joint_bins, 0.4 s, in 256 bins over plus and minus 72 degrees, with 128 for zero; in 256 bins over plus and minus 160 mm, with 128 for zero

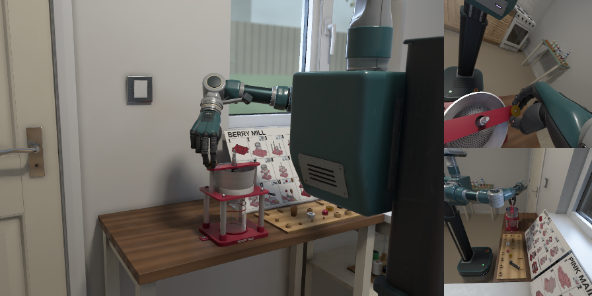R joints 88 16 -82 74 123 -91 -80, 494 69 225, 0 -1 -100, -77 64 0, 20, tips 15 30 125, 24 65 126, 6 64 126, -10 40 66, -22 39 59. Torso joints 672. Base. Camera -409 549 445, 86 -49 -18, -49 -87 2

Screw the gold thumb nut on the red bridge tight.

128 130 128 131 127 132 134 9 129 137 125 127 122 127 128 126 126 128 128 125 129 128 126 128 128 128 128
